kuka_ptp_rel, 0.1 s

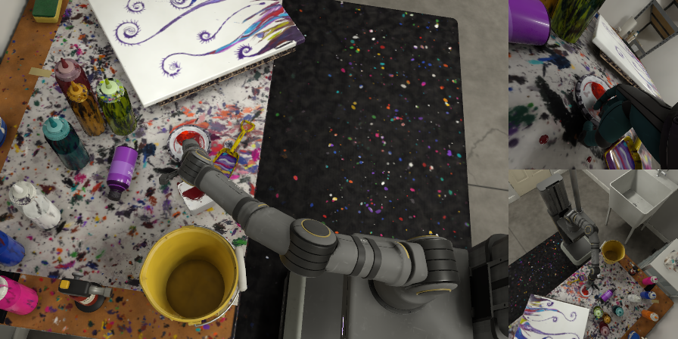R joints -10 70 -51 65 20 40 55, 598 -247 0, 1 -1 -100, 27 -96 1, 14, tips 14 20 90, 14 58 90, 5 36 63. Torso joints 494. Camera 433 257 1116, 0 -41 -91, -99 -13 6

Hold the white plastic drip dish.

GRIP(14.6)
